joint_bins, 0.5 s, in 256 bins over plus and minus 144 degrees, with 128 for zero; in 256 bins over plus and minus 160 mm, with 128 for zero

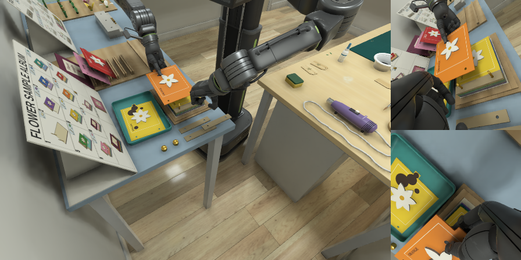R joints 69 27 -92 102 -114 42 4, 483 96 900, 26 94 -22, -6 -21 -98, 0, tips 13 36 104, 21 44 105, 6 44 106, -8 36 47, -18 35 42. L joints 73 70 -87 90 120 -60 -71, 485 323 902, 0 0 -100, -22 97 0, 18, tips 14 -18 90, 14 -60 91, 6 -37 63, -8 -33 55, -17 -32 50. Torso joints 725. Base. Camera 845 656 1368, -45 -46 -77, -72 69 1

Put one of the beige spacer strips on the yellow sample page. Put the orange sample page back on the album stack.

128 127 128 130 124 131 131 0 128 128 128 128 128 128 128 128 128 128 128 128 128 128 128 128 128 128 128 128 128 128 57 128 128 128 128 128 128 128 128 128 128 128 128 128 128 128 128 128 128 128
